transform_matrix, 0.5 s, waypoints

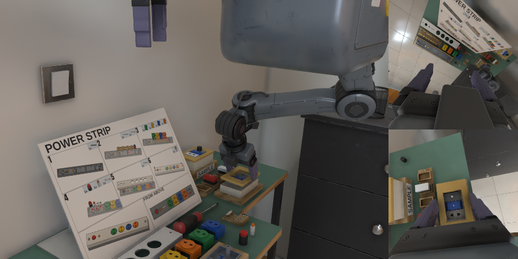R 297 -403 73, 5 -53 -85, -100 -1 -5, 75. L 323 -7 490, -2 -5 -100, 39 -92 3, 94. Base. Camera -194 589 549, 54 -79 -30, -82 -57 4
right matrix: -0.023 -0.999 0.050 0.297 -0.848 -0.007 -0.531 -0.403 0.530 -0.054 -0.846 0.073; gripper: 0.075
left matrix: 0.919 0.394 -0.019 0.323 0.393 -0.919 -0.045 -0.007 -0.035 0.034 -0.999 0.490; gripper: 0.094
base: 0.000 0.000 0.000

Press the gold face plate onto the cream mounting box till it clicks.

right matrix: -0.030 -0.999 0.045 0.297 -0.847 0.002 -0.531 -0.404 0.530 -0.054 -0.846 0.068; gripper: 0.065
